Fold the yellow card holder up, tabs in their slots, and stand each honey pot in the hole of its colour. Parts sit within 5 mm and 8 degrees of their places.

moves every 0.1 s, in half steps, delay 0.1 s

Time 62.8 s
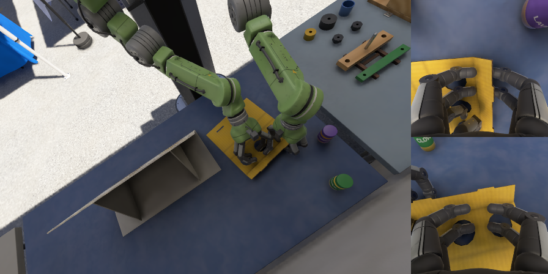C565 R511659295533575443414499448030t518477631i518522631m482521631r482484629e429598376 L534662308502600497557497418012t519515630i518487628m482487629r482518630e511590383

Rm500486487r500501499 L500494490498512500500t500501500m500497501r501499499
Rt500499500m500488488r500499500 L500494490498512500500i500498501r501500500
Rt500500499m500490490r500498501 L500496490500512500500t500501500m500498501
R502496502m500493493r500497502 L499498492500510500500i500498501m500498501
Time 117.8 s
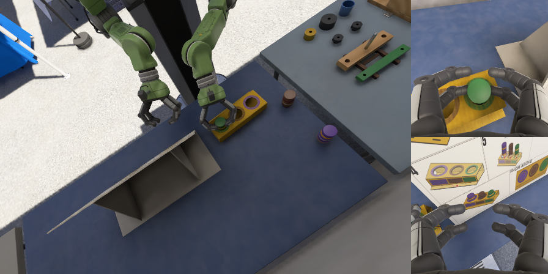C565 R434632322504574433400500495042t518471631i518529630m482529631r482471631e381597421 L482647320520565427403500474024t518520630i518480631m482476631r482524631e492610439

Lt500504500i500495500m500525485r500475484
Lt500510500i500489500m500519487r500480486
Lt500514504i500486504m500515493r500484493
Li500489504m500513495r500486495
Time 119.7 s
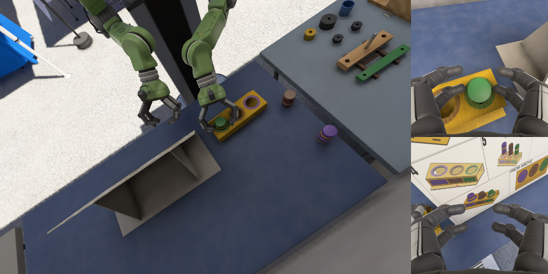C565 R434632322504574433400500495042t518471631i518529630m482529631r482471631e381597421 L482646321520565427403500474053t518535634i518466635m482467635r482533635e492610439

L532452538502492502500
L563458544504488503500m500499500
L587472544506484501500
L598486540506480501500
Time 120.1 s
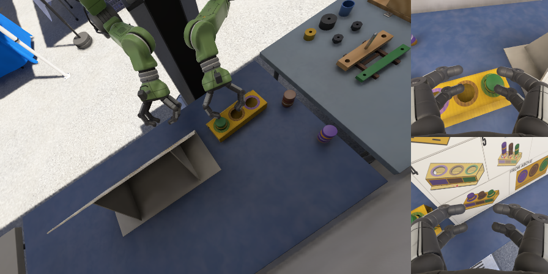C565 R434632322504574433400500494042t518471631i518529630m482529631r482471631e381597421 L492637329523567430405500468053t518535634i518466635m482465634r482535634e494608446

L603494539506478503500
L602498541506480503500e490498523
L600502541506480501500e487500516
L597504538506480501500e484500507
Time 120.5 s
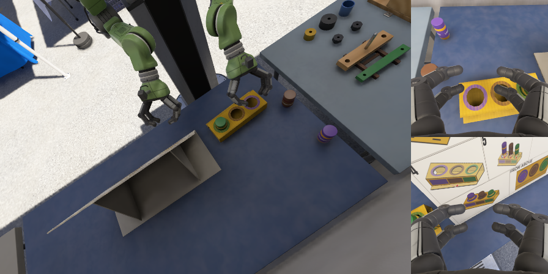C565 R434633322504574433400500494042t518471631i518529630m482529631r482471631e381598421 L514636338531571437411499455053t518535634i518466635m482465634r482535634e493606453

L593508535506484501500
L585512534506486501500
L564512526504488501500
L545508518502492498500
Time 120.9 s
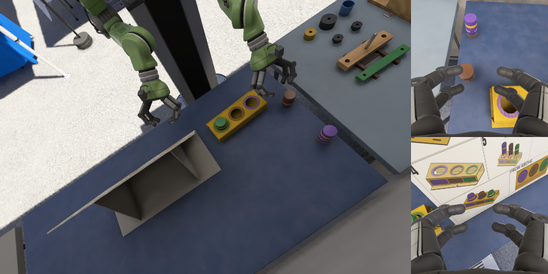C565 R434632322504574433400500494042t518471631i518529630m482529631r482471631e381598421 L533638346537574444417500445053t518535634i518466635m482465634r482535634e489606454

L523504510
L506502503500498500500
L500500500
hold
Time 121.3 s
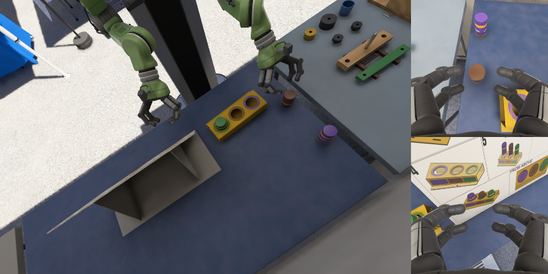C565 R434632322504574433400500494042t518471631i518529630m482529631r482471631e381598421 L538639348539574445418500442053t518535634i518466635m482465634r482535634e488606453

hold
hold
L500500500
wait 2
L512512490e502492488
L524522478t500498498i500502496m500503496r500498496e506496477
L527528474t500497499i500502499m500503499r500498499e509506471
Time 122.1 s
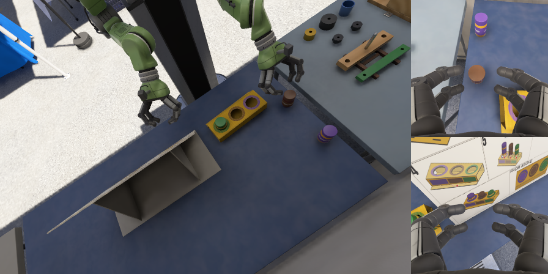C565 R434632322504574433400500495042t518471631i518529630m482529631r482471631e381597421 L539640347539574445418500442053t518535634i518466635m482465634r482535634e489606452

L525532474t500495499i500507499m500507499r500493499
L520526477t500496497i500504498m500504498r500496498
L513520482t500492498i500508498m500508498r500491498
L506512491t500492498i500508498m500508498r500492498
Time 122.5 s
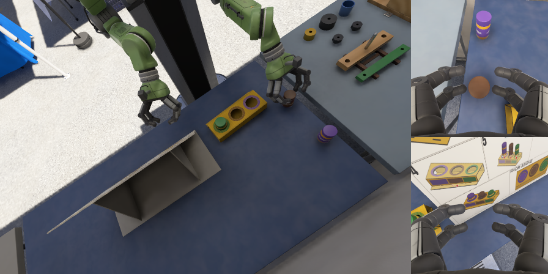C565 R434632322504574433400500494042t518471631i518529630m482529631r482471631e381597421 L544646341539574445418500442044t518530632i518471632m482471632r482529632e491607446

Lt500492500i500506500m500506500r500494500
Li500505500m500500499r500500499
Lt500499500i500503500
Lt500499500m500499499r500500499
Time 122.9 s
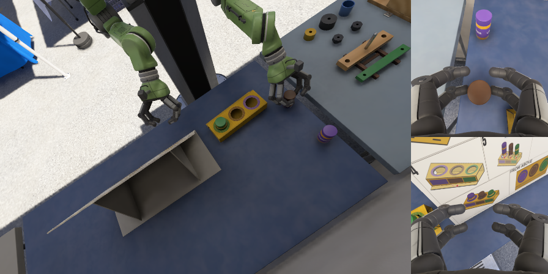C565 R434632322504574433400500495042t518471631i518529630m482529631r482471631e381597421 L545648340539574445418500442028t518521631i518478631m482475631r482526631e491608445

Lt500503499i500502499m500503499r500497499
L500490500t500499498i500507497m500509497r500491497
L496470501500502500500t500495497i500512494m500514495r500486495
L484450497500504500500t500492496i500514493m500517493r500483493
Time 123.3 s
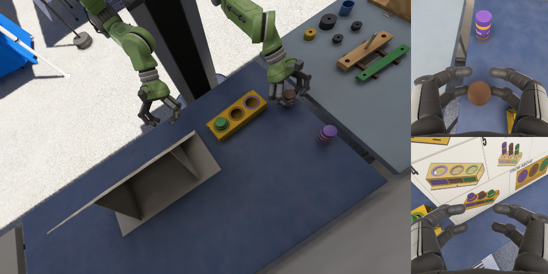C565 R434632322504574433400500495042t518471631i518529630m482529631r482471631e381597421 L545647340539574445418500442023t518522630i518483629m482475630r482525630e491608445

L463440493500510500500m500516493r500484493
L439446489500516500500i500504498r500485493
L418466483500522500500t500501500i500499501m500514494r500487494
L406484481500524500500t500505505i500486507m500505501r500496501
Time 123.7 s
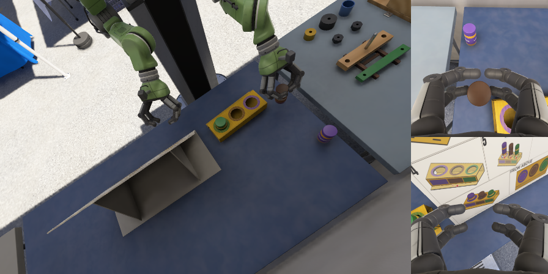C565 R434632322504574433400500495042t518471631i518529630m482529631r482471631e381597421 L535635338534574442413500450004t518514626i518494624m482476630r482524630e491605446

L404496480500526500500r500495501
L408500481500526502500t500504503m500507500r500494500
L416502483500522502500r500492499
L424502484500520502500m500509498r500491498
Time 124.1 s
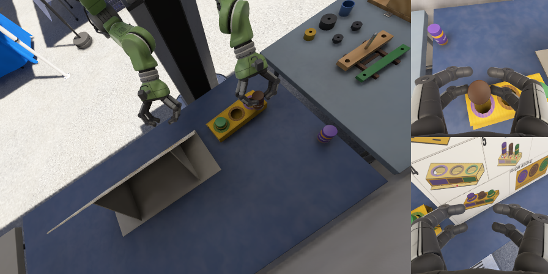C565 R434632322504574433400500495042t518471631i518529630m482529631r482471631e381597421 L514635333523574437406501467022t518520631i518481630m482475633r482525633e492605448

L430502485500520502500m500509497r500490497
L437502488500518500500m500510496r500490496
L453502491500514500500m500511495r500489495
L469502494502510502500m500512495
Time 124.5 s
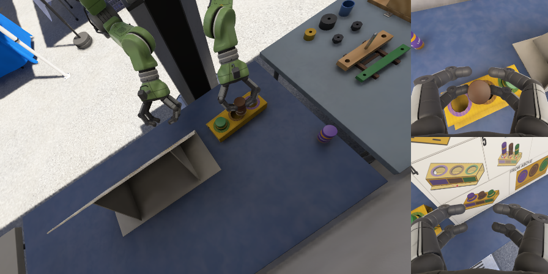C565 R434632322504574433400500495042t518471631i518529630m482529631r482471631e381597421 L499635330514574434402501480024t518520630i518480630m482475633r482524633e493605447

L486500497m500512494r500488494
Lm500513494r500487494
Lm500514493r500487493
Lr500486493
L500500502m500515493
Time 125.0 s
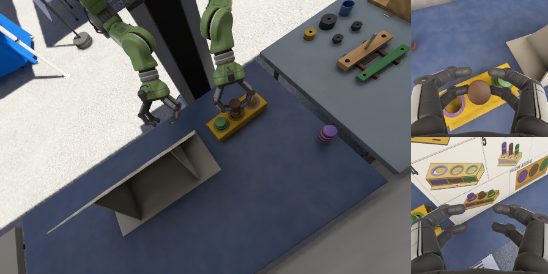C565 R434632322504574433400500495042t518471631i518529630m482529631r482471631e381597421 L496635329512575434402500483024t518520630i518480630m482476632r482524632e493605446

Lm500515493r500485493
L500506502m500516492r500484492
L500514500
L500520500m500517492r500483492
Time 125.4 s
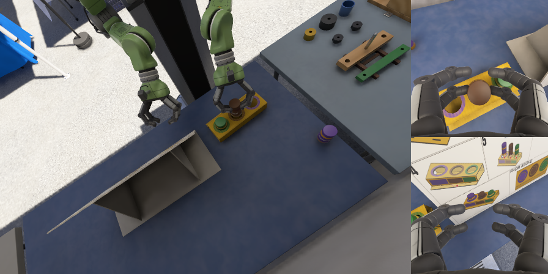C565 R434632322504574433400500495042t518471631i518529630m482529631r482471631e381597421 L496637330512575434402500483024t518520630i518480630m482476632r482524631e493605446

L500524500m500518491r500482492
L500530502
L500534502m500519490r500481491
L502532502
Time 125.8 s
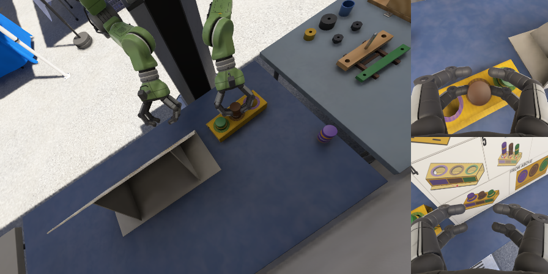C565 R434632322504574433400500495042t518471631i518529630m482529631r482471631e381597421 L496643329512575434402500483024t518520630i518480630m482476631r482524631e493606447

L500526502m500520490r500480490
L500516502m500520490
Lm500521490r500479490
Lm500521489
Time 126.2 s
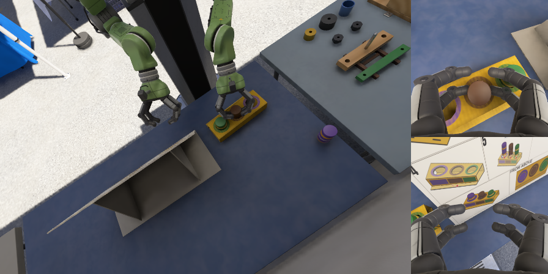C565 R434632322504574433400500495042t518471631i518529630m482529631r482471631e381597421 L496647329512574434402500483024t518520630i518480630m482476631r482524631e493607447

Lr500478489
Lt500503500i500497500m500519490r500480490
Lt500508500i500491500m500513491r500486491
Lt500513503i500486503m500508496r500492496
Lt500511503i500487504m500505498r500494498
Lt500507503m500504501r500496501
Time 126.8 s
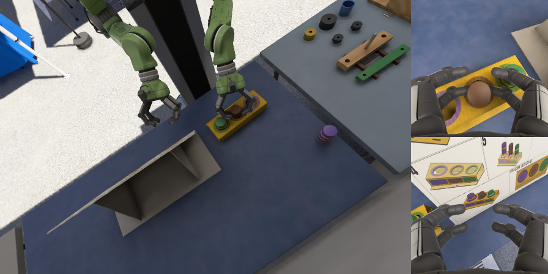C565 R434632322504574433400500495042t518471631i518529630m482529631r482471631e381597421 L496647330511575434402500483034t518525631i518475631m482476630r482524630e493607447

Lm500502502r500498502
Lm500500502r500499502
Lm500499502r500501502
Lm500497502r500503502
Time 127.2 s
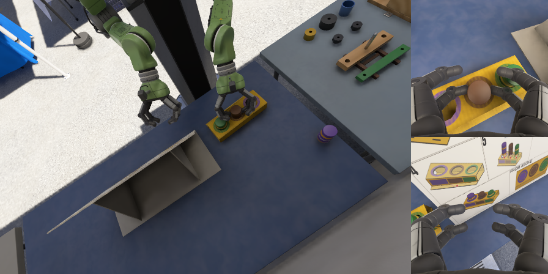C565 R434632322504574433400500495042t518471631i518529630m482529631r482471631e381597421 L496647330511575434402500483054t518535634i518465634m482475632r482525632e493607447

Lm500496502r500504501
Lm500494501r500505501
Lm500493501r500506501
Lr500506500
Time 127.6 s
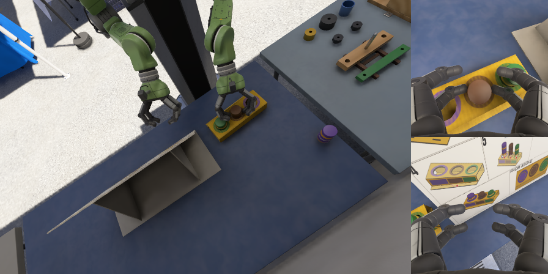C565 R434632322504574433400500495042t518471631i518529630m482529631r482471631e381597421 L496648330512575435402500483054t518535634i518465634m482471634r482529634e493607447

L501482508r500504500
L501460516498498500500
L526450511500494500500
L560452497500488500500
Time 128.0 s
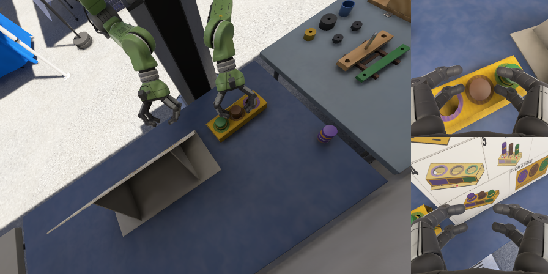C565 R434632322504574433400500494042t518471631i518529630m482529631r482471631e381597421 L496643331512574434402500482054t518535634i518465634m482466635r482534634e493606449

L583466481500484500500
L595482471500480500500
L602494466500478498500
L604498466500478498500
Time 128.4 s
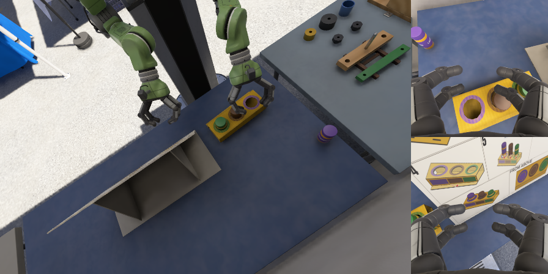C565 R434632322504574433400500495042t518471631i518529630m482529631r482471631e381597421 L513636328519574436404499471054t518535634i518465634m482466635r482535634e492605443

L602498466500478500500
L602498466500478500500
L600502467500480498500
L595506469498482498500
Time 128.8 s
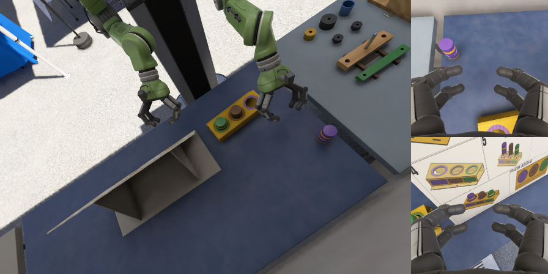C565 R434632322504574433400500494042t518471631i518529630m482529631r482471631e381597421 L536636320529575440410500456054t518535634i518465634m482466635r482535634e496604430

L589508470498482498500
L584510473500484498500
L567510478500488500500
L545508486498492500500
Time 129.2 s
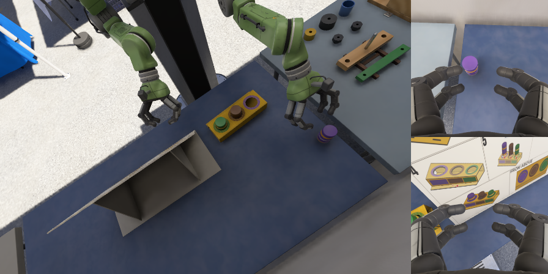C565 R434632322504574433400500494042t518471631i518529630m482529631r482471631e381597421 L556638314537575444416500445054t518535634i518465634m482466635r482535634e503603418

L521502494
L506500499
hold
hold
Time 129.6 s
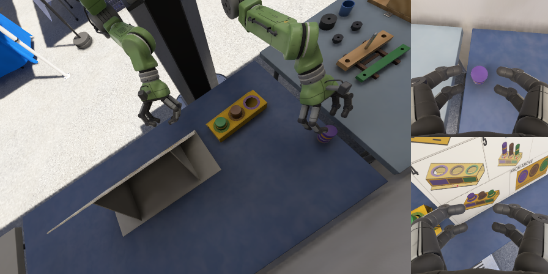C565 R434633322504574433400500495042t518471631i518529630m482529631r482471631e381597421 L562639312538574445418500442054t518535634i518465634m482466635r482535634e505602415

hold
hold
L506510489
L514522478t500498498i500503496m500502496r500497496
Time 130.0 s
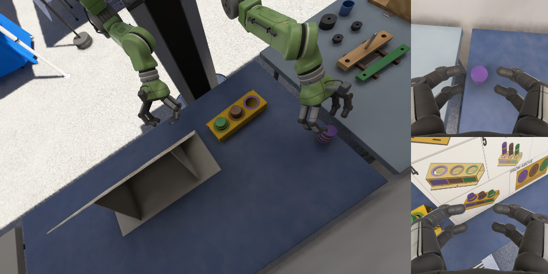C565 R434632322504574433400500495042t518471631i518529630m482529631r482471631e381597421 L562639311539574445418500442054t518535634i518465634m482466635r482535634e505602415

L519528475502500500500t500498499i500503500m500502500r500498500
L519530475t500495498i500508499m500507499r500493499
L516526479t500496498i500504498m500504498r500496498
L511520486t500491498i500508497m500508497r500492497
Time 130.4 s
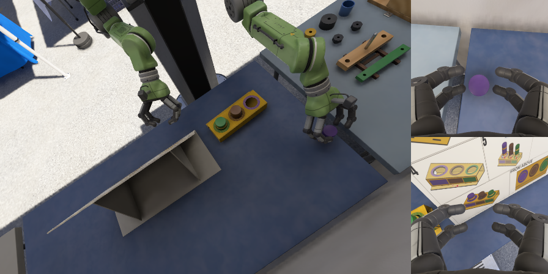C565 R434633322504574433400500494042t518471631i518529630m482529631r482471631e381597421 L567646305538575446418500442045t518531632i518470633m482469634r482530633e508601409

L505510495t500492499i500507498m500507498r500492498
Lt500492499m500506499r500494499
L500498502t500496500i500505500m500500499r500500499
Lt500499500r500500499
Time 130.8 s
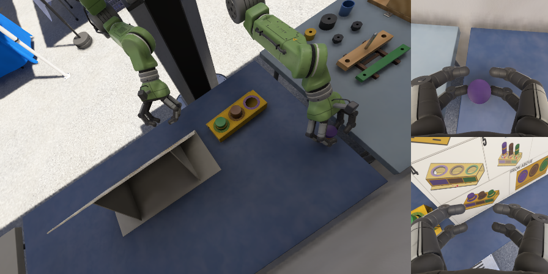C565 R434632322504574433400500495042t518471631i518529630m482529631r482471631e381597421 L568648304538575446418500442028t518522631i518477631m482474631r482525631e509601407

Lt500499500
Lt500502499i500502499m500504499r500497499
L498492502t500499498i500507497m500509497r500492497
L495474503t500495497i500512494m500515495r500486495
L488452508498502500500t500493496i500514493m500517493r500483493
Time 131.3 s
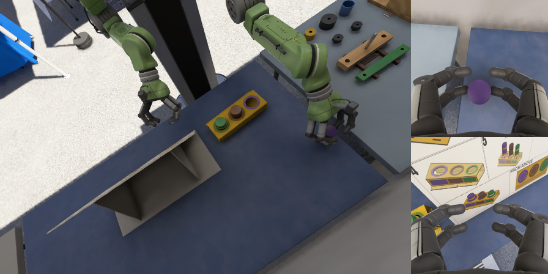C565 R434632322504574433400500495042t518471631i518529630m482529631r482471631e381597421 L568648304538575446418500442024t518522630i518481630m482475630r482526630e509601407

L470442519500506500500i500509495m500516493
L451444534500512500500t500498499i500504498
Re500498500 L431460544500516500500i500499501m500514494r500485494e470516551
L419478552500518500500t500505504i500487507m500505500r500495500
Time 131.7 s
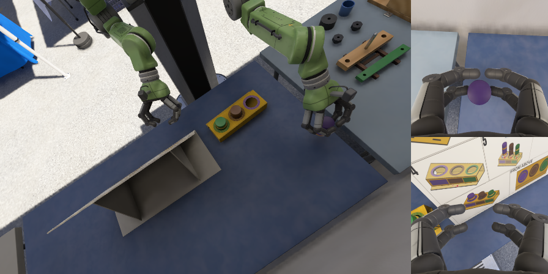C565 R434633322504574433400500495042t518471631i518529630m482529631r482471631e381597421 L561637308536574444416500446005t518515626i518493623m482476630r482524630e506601412

L415492556500518500500t500505504r500494501
L412498557502520500500m500506500
L415500556502520502500m500508499r500492499
L420500550500518502500m500509498r500491497
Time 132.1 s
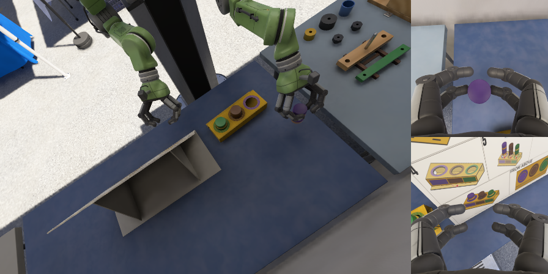C565 R434632322504574433400500495042t518471631i518529630m482529631r482471631e381597421 L543634319529574439409501458021t518519630i518482630m482475632r482525633e498604427

L429502546500516500500m500510497r500490497
L435502543502516500500m500511496r500489496
L438504541502514502500
L440504538500514502500m500512495r500488495
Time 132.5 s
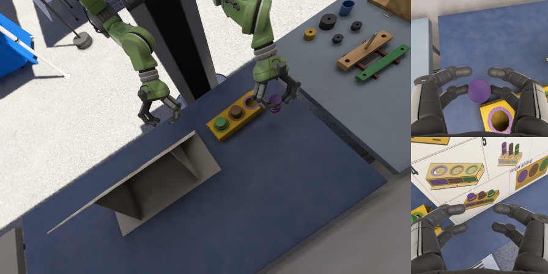C565 R434632322504574433400500495042t518471631i518529630m482529631r482471631e381597421 L527634329521574436405501470023t518520630i518481630m482475633r482525633e493605441

L443502536500514500500m500513495r500487494
L447502535500512500500m500514494
L456502529500510502500r500486493
L470500519500508502500m500515493r500485493
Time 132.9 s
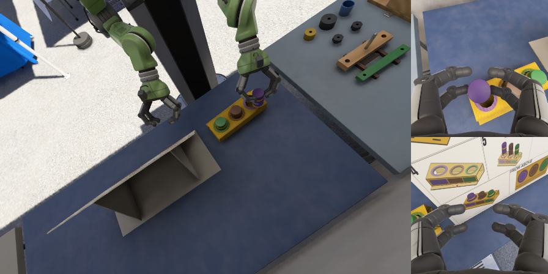C565 R434632322504574433400500495042t518471631i518529630m482529631r482471631e381597421 L514635337514574435402501479023t518520630i518481630m482475633r482524632e490604452

L484500509m500516493
Lm500516492r500484492
Lm500517492
Lm500518491r500483492
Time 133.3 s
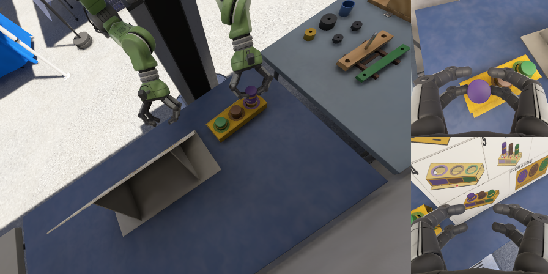C565 R434632322504574433400500495042t518471631i518529630m482529631r482471631e381597421 L510635340512574434402500482023t518520630i518481630m482476632r482524632e490604456

L502502500r500483492
L502510502m500519490r500482491
L500516502
L500522500m500520490r500481490
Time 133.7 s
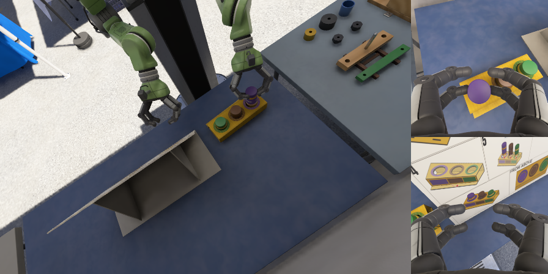C565 R434632322504574433400500495042t518471631i518529630m482529631r482471631e381597421 L510637340512574434402500482023t518520630i518481630m482476632r482524632e490604456

L500524500r500480490
L500530500m500521489
L500534502r500479489
L500532500m500522488
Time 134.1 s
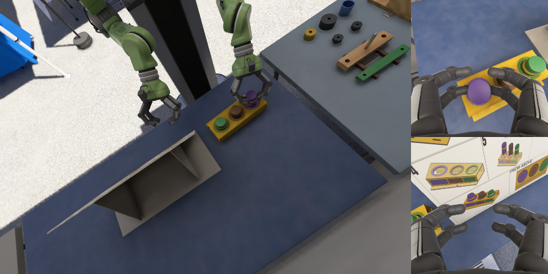C565 R434632322504574433400500495042t518471631i518529630m482529631r482471631e381597421 L510643340512574434402500482023t518520630i518481630m482476632r482524632e490605456

L500524500m500523488r500478488
L502512502
Lm500524487r500477488
L500500502
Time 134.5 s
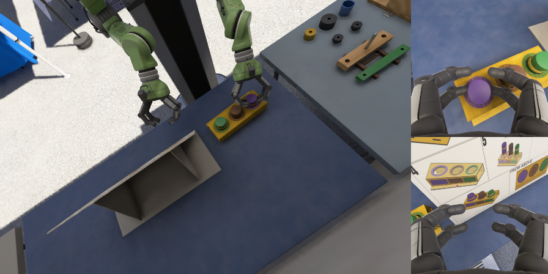C565 R434632322504574433400500495042t518471631i518529630m482529631r482471631e381597421 L510647340512574434402500482023t518520630i518481630m482476631r482524631e490606457

Lr500476487
Lt500505500i500495500m500521487r500480488
Lt500510500i500489500m500515489r500486489
Lt500514504i500485504m500511495r500490496
Lm500508497r500492497
